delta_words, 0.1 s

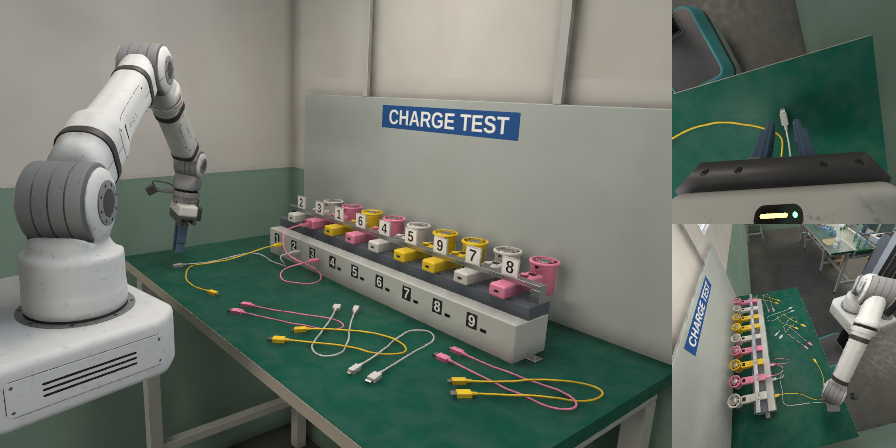R -404 417 1433, -16 99 -7, -45 -1 89, 26. Base. Camera 472, 1 23 97, 100 -2 0

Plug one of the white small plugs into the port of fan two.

R left 1 down 7 ccw 5 B500500500
